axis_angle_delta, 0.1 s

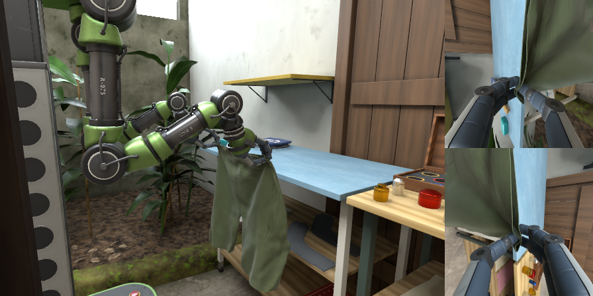R 509 -263 892, 86 12 -50, 49 7 87, 0, tips 0 -7 146, 12 6 147, -12 4 147. L 511 74 892, 86 -12 -50, -49 7 -87, 0, tips 0 6 147, 12 -6 148, -12 -7 148. Base. Camera -25 -926 1073, 49 85 -18, 87 -50 0

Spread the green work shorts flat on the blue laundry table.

right position: -0.3 0.1 0.1; rotation: -0.20 -0.98 -0.08 0.2; thumb: 0.0 2.7 -1.6; index: 0.0 -2.1 -1.1; middle: 0.0 -2.2 -1.2
left position: -0.2 0.1 0.1; rotation: -0.10 -0.99 0.02 0.2; thumb: 0.0 -3.0 -1.8; index: 0.0 2.2 -1.2; middle: 0.0 2.2 -1.2
base: 1.1 -0.3 0.0
